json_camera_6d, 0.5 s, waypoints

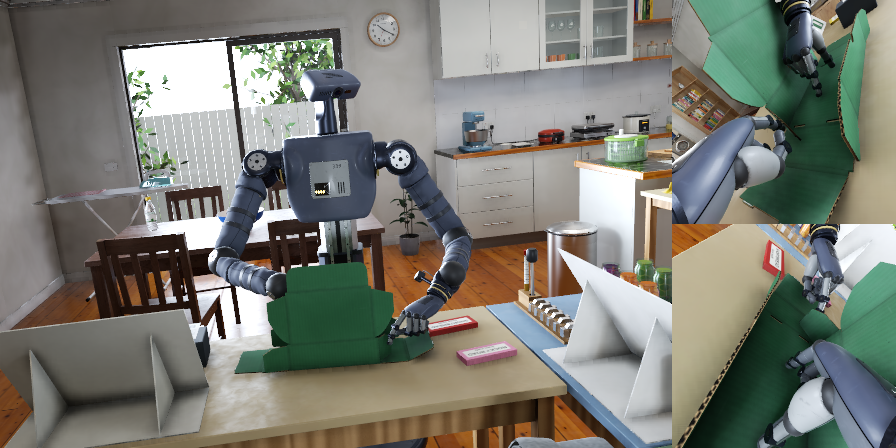R -20 341 1478, 11 97 20, 99 -8 -13, 65, tips 13 -9 124, 14 97 126, 7 45 63, -10 43 56, -22 42 51. L 197 315 1469, -16 99 1, 78 12 61, 0, tips 32 -78 95, 28 -109 121, 6 -40 64, -10 -37 59, -22 -38 55. Base. Camera 659, -9 -97 -21
{"right": {"position": [-0.020, 0.341, 1.478], "rotation": [0.108, -0.208, 0.972, 0.989, -0.081, -0.127], "gripper": 0.065, "thumb": [0.013, -0.009, 0.124], "index": [0.014, 0.097, 0.126], "middle": [0.007, 0.045, 0.063], "ring": [-0.010, 0.043, 0.056], "little": [-0.022, 0.042, 0.051]}, "left": {"position": [0.197, 0.315, 1.469], "rotation": [-0.603, -0.102, 0.792, 0.782, 0.123, 0.611], "gripper": 0.000, "thumb": [0.032, -0.078, 0.095], "index": [0.028, -0.109, 0.121], "middle": [0.006, -0.040, 0.064], "ring": [-0.010, -0.037, 0.059], "little": [-0.022, -0.038, 0.055]}, "base": [0.000, 0.000, 0.000]}

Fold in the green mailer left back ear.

{"right": {"position": [-0.022, 0.359, 1.486], "rotation": [0.104, -0.224, 0.969, 0.990, -0.069, -0.122], "gripper": 0.050, "thumb": [0.015, 0.002, 0.127], "index": [0.015, 0.091, 0.127], "middle": [0.007, 0.045, 0.063], "ring": [-0.010, 0.043, 0.056], "little": [-0.021, 0.042, 0.051]}, "left": {"position": [0.121, 0.317, 1.477], "rotation": [-0.787, -0.063, 0.614, 0.614, 0.016, 0.789], "gripper": 0.000, "thumb": [0.032, -0.078, 0.095], "index": [0.030, -0.110, 0.121], "middle": [0.006, -0.040, 0.064], "ring": [-0.010, -0.037, 0.058], "little": [-0.022, -0.038, 0.055]}, "base": [0.000, 0.000, 0.000]}
